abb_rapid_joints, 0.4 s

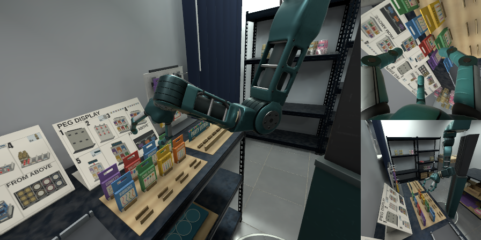R joints -86 14 107 -71 -104 -82, 287 391 229, 55 31 -78, -77 55 -32, 88, tips 0 -53 152, 45 26 153, -46 26 153. Torso joints 793. Base. Camera -236 462 462, 88 -31 -37, -37 -92 -11
MoveAbsJ [-85.8,14.1,107.0,-71.4,-104.0,-82.3], vmax, fine, tool0;
g_MoveTo 88.2;
Set_thumb [0.0,-52.6,152.4];
Set_index [45.1,26.0,152.6];
Set_middle [-45.5,26.3,152.6];
Set_torso [792.9];
Set_base [0.0,0.0,0.0];

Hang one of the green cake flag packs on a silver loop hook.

MoveAbsJ [-90.5,16.2,99.5,-70.8,-106.7,-75.8], vmax, fine, tool0;
Set_thumb [0.0,-52.6,152.3];
Set_index [44.3,25.9,152.0];
Set_middle [-44.9,26.7,152.6];
